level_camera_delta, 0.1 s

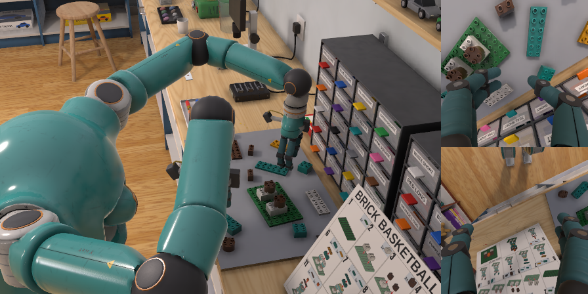R -16 678 729, 0 100 1, 18 -1 98, 126, tips 0 -75 146, 12 74 147, -12 74 147. L 186 854 1187, 0 100 3, 45 -3 89, 41, tips 0 29 145, 12 -29 146, -12 -29 147. Base. Camera 955, 0 57 82, 100 1 0

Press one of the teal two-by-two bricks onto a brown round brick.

R500500500 L531503538494512493499t500499500i500500500m500500500 B500500500
